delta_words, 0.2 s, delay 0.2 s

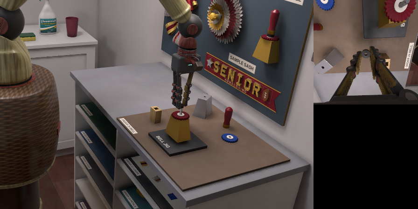R 143 609 1327, 0 100 1, -88 1 -48, 22. Base. Camera 714, 4 43 90, 100 -9 0

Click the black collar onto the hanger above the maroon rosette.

R left 5 up 59 near 74 tipaway 0 close 22 B500500500
